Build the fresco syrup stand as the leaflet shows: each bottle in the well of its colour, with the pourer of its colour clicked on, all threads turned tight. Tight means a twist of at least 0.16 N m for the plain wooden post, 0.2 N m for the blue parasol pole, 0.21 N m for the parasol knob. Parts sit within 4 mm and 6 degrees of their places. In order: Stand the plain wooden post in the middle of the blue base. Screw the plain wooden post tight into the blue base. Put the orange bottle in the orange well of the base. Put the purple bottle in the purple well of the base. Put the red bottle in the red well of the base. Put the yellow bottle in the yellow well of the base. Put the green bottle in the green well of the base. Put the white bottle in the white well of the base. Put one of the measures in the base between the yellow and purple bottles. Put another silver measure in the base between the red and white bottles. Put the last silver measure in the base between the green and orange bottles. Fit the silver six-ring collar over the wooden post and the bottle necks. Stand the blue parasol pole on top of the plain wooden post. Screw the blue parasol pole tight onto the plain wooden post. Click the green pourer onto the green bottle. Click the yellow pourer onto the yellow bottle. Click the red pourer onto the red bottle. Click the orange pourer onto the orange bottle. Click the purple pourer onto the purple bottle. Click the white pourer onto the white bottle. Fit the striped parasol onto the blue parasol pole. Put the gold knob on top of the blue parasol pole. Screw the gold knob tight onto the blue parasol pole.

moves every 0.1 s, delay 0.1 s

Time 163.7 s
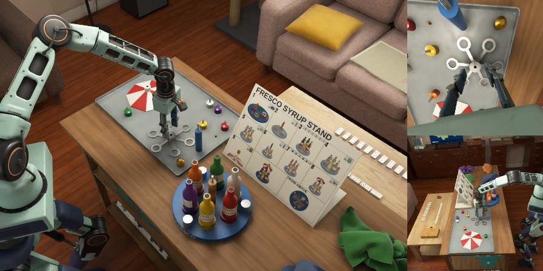C549 R464776504500600500454500411053e393658485

R500516500
R500511500
R500505500
hold
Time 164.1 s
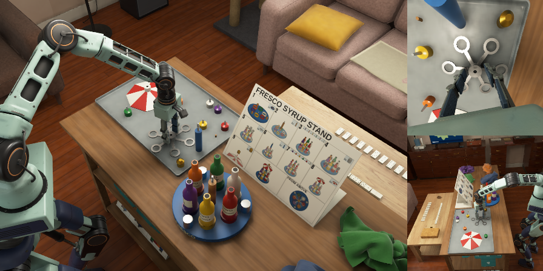C549 R464784503500600500454500411053e395662486

R500500500
R500500500500500500460
R500500500500500500460
R500500500500500500460
R500500500500500500460
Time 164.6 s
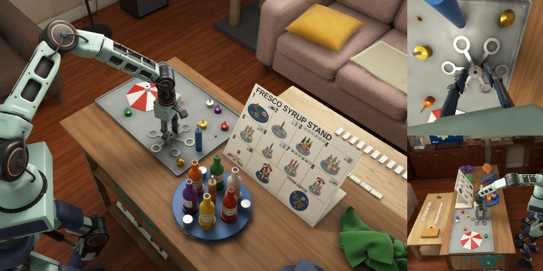C549 R464784504500600500454500411039e395662486

R500500500500500500466
hold
hold
hold
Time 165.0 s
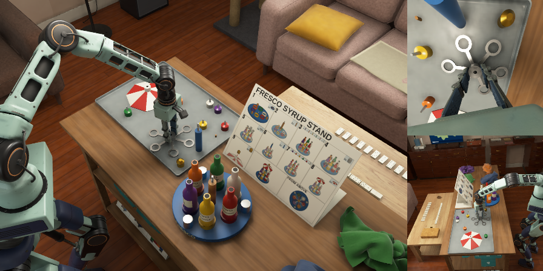C549 R464784504500600500454500411033e395662486

R499489499e495495500
R497478497
R491465492
R487458486
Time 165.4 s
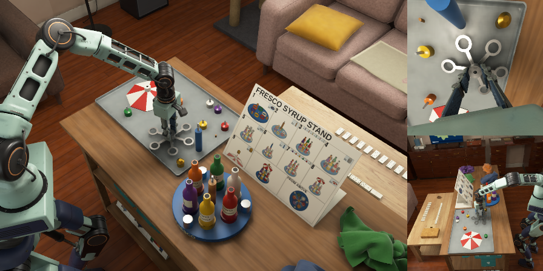C549 R463779503500600500454500411032e393659486

R486453481500499500500e480464486
R488454477499498501500e482466484
R494455474499497501500e487467481
R500456470499496501500e492469479
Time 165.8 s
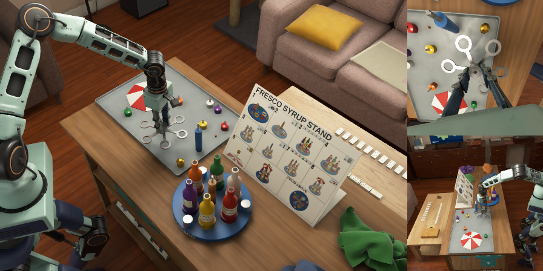C549 R458760495501600500455501411032e385644479

R506461467500494501500e498473479
R512464463500493500500
R518470461499492500500
R523474461499491500500
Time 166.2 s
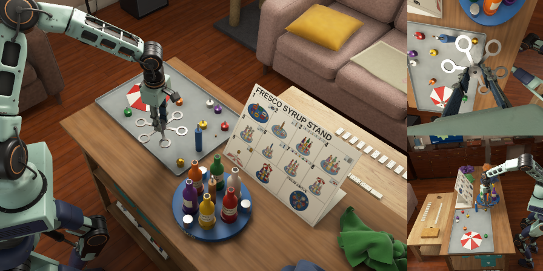C549 R460743481500600501463501407032e383631469

R527479461499491500500
R530482460499490500500
R533486461500489500500e526499487
R535489461500489499500
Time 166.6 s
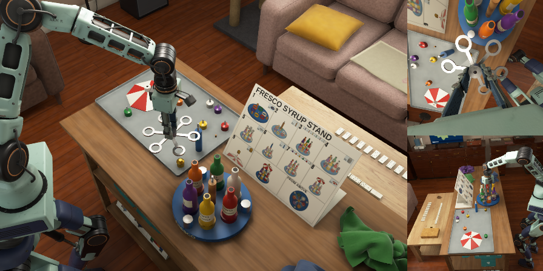C549 R471733464500600500477500403032e392625461

R535492462500490499500
R535493462500490499500
R536496460500489500500
R535500462500489500500e533511487
